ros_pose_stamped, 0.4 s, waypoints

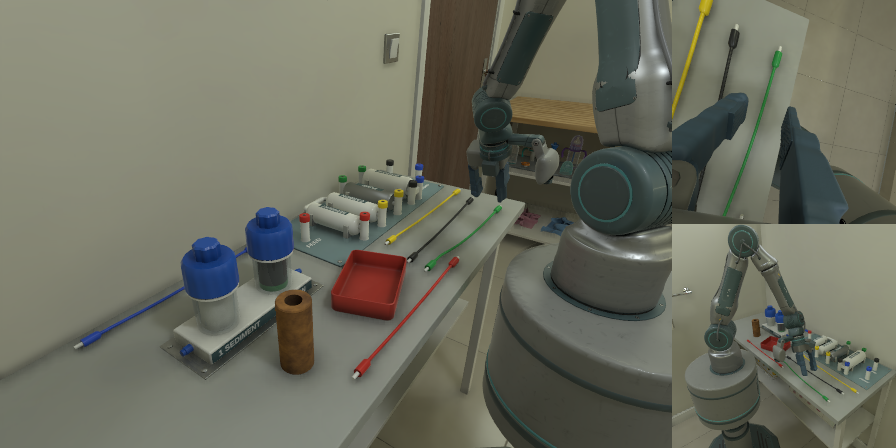R 374 -182 97, 7 -42 -90, -94 -33 9, 45. Base. Camera -206 664 508, 75 -48 -46, -54 -84 0
pose: {position: {x: 0.3741, y: -0.1820, z: 0.0973}, orientation: {x: 0.802, y: -0.556, z: 0.151, w: 0.159}}
gripper: {position: 0.0446}
base: {forward: 0.0000, left: 0.0000, turn_left: 0.000}

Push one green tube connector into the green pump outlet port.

pose: {position: {x: 0.4036, y: -0.2889, z: 0.0932}, orientation: {x: 0.746, y: -0.479, z: 0.341, w: 0.313}}
base: {forward: 0.0001, left: -0.0001, turn_left: 0.000}
